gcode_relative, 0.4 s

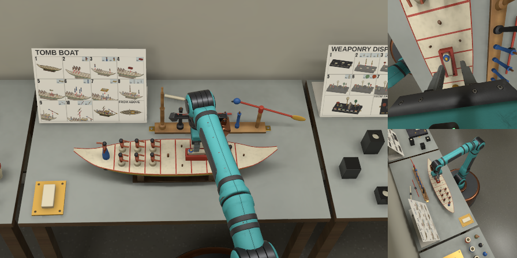R 439 20 152, 1 1 -100, 99 -14 1, 38. Camera -588 331 1696, 57 -17 -81, -22 -97 5

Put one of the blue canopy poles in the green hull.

G91 G1 X32.9 Y-8.9 Z1.2 A0.1 B0.2 C5.3 S38.3
